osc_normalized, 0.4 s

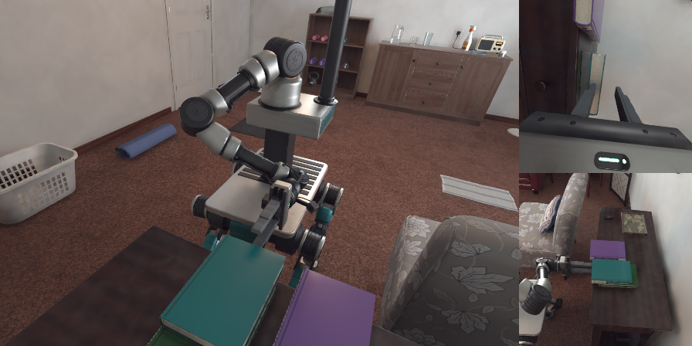R 524 151 774, 100 0 0, 0 0 100, 46. Camera 996 338 1267, -79 -32 -53, -41 91 6

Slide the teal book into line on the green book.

[0.179, -0.005, 0.004, 0.000, 0.006, 0.001, 0.28]
